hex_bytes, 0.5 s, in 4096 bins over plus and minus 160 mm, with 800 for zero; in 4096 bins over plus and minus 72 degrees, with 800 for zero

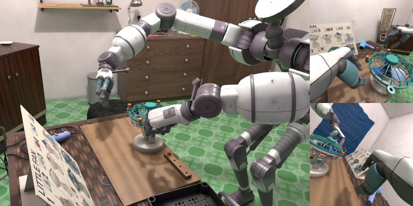R -196 466 1039, -1 82 -57, -3 -57 -82, 38, tips 21 18 153, 21 98 154, 9 54 93. L 31 473 818, -13 85 52, 97 1 22, 14, tips 21 -34 153, 23 -82 155, 9 -54 92. Base. Camera 1338, 2 40 91, 100 -5 0

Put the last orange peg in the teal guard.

800800800800800800AE0800800800800800800800800800630AC7ADF8B383E6D0E09800800800800800800800800800800800800
